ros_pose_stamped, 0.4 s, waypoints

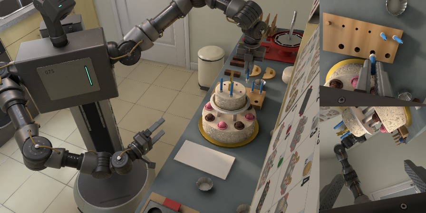R 364 320 961, -48 86 18, -36 0 -93, 110. L 200 766 1014, 0 0 -100, 65 76 0, 8. Base. Camera 1135 226 1758, -74 10 -66, 22 97 -10
right_pose: {position: {x: 0.3643, y: 0.3204, z: 0.9613}, orientation: {x: -0.638, y: -0.059, z: 0.308, w: 0.703}}
right_gripper: {position: 0.1100}
left_pose: {position: {x: 0.2003, y: 0.7659, z: 1.0144}, orientation: {x: -0.348, y: -0.938, z: -0.002, w: 0.000}}
left_gripper: {position: 0.0083}
base: {forward: 0.0000, left: 0.0000, turn_left: 0.000}

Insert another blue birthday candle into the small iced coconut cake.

right_pose: {position: {x: 0.3644, y: 0.3204, z: 0.9613}, orientation: {x: -0.638, y: -0.059, z: 0.308, w: 0.703}}
left_pose: {position: {x: 0.3092, y: 0.7166, z: 1.1118}, orientation: {x: -0.348, y: -0.937, z: -0.001, w: -0.002}}
left_gripper: {position: 0.0003}
base: {forward: 0.0000, left: -0.0001, turn_left: 0.000}
